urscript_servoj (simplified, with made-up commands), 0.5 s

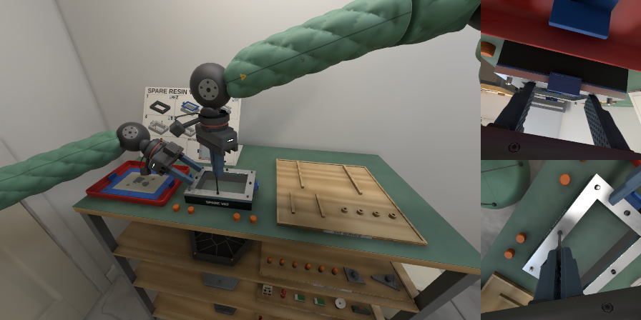R joints 134 28 -114 125 -57 70 -42, 536 0 117, -1 0 -100, 82 57 -1, 3. L joints 76 54 -69 119 127 -62 -50, 618 79 55, -23 -80 -56, 96 -28 0, 60. Torso joints 456. Base. Camera 148 -10 379, 85 -11 -51, -13 -99 0
right: servoj([2.3359, 0.4973, -1.9812, 2.1737, -0.9954, 1.2293, -0.7400])
right: rq_move(247)
left: servoj([1.3246, 0.9508, -1.2100, 2.0839, 2.2183, -1.0738, -0.8675])
left: rq_move(116)
set_torso([0.456])
set_base([0.000, 0.000, 0.0000])

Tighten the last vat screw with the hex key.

right: servoj([2.2567, 0.5329, -1.8958, 2.0889, -1.0278, 1.3459, -1.2618])
right: rq_move(255)
left: servoj([1.3258, 0.9482, -1.2202, 2.0863, 2.2016, -1.0766, -0.8624])
set_base([0.000, 0.000, 0.0003])
